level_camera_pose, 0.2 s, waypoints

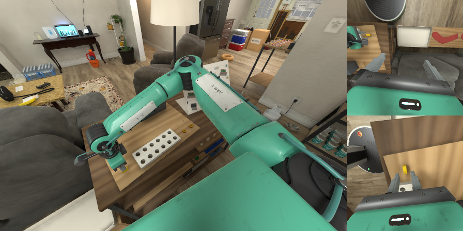R -229 526 216, 1 100 -1, -66 1 75, 31. L -471 234 68, 0 100 0, -89 0 -46, 110. Base. Head -28 45. Camera 600, 0 71 71, 100 0 0
R443631304501600499434501575031 L382558267500600500411500454110 B500500500 E500500

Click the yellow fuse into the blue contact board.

R443631304501600499435501576031 L382559267500600500411500454110 B500501500 E501500
